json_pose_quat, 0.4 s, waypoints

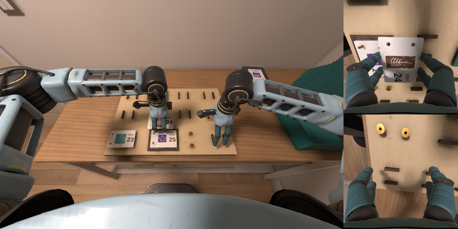R 361 -174 85, 0 0 -100, 99 14 0, 112, tips 19 -65 131, 19 65 131, -19 66 131, -19 -66 131. L 404 48 68, 0 0 -100, 100 0 0, 72, tips 19 44 131, 19 -45 131, -19 -45 131, -19 43 131. Base. Head 0 56. Camera 125 -1 533, 56 0 -83, 0 -100 0
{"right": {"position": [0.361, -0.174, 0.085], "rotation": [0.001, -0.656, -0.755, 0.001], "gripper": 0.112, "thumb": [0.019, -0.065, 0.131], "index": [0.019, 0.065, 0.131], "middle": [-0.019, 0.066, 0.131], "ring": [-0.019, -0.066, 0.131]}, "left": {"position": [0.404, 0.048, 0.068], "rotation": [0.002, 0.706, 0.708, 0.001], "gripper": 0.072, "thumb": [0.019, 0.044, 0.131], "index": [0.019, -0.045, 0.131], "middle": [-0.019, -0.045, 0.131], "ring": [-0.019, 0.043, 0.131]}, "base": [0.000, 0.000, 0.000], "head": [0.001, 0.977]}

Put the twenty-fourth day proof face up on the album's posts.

{"right": {"position": [0.361, -0.174, 0.084], "rotation": [0.000, -0.657, -0.754, 0.001], "thumb": [0.019, -0.066, 0.131], "index": [0.019, 0.066, 0.131]}, "left": {"position": [0.338, 0.019, 0.062], "rotation": [0.000, 0.706, 0.708, -0.002], "gripper": 0.057, "thumb": [0.019, 0.036, 0.131], "index": [0.019, -0.031, 0.131], "middle": [-0.019, -0.032, 0.131], "ring": [-0.019, 0.029, 0.131]}}
